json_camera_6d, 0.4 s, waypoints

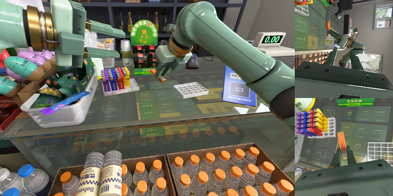R 48 -87 487, -33 47 82, 86 -22 47, 17. L -74 -127 306, 81 -8 59, 36 -72 -60, 41. Camera 292, 0 -83 -55
{"right": {"position": [0.048, -0.087, 0.487], "rotation": [-0.398, -0.854, 0.334, 0.857, -0.216, 0.468], "gripper": 0.017}, "left": {"position": [-0.074, -0.127, 0.306], "rotation": [-0.468, -0.693, 0.549, 0.363, -0.717, -0.596], "gripper": 0.041}}

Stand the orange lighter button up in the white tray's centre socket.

{"right": {"position": [0.029, -0.103, 0.420], "rotation": [-0.627, -0.777, 0.057, 0.572, -0.411, 0.710], "gripper": 0.000}, "left": {"position": [-0.074, -0.127, 0.306], "rotation": [-0.468, -0.693, 0.548, 0.363, -0.717, -0.596], "gripper": 0.041}}
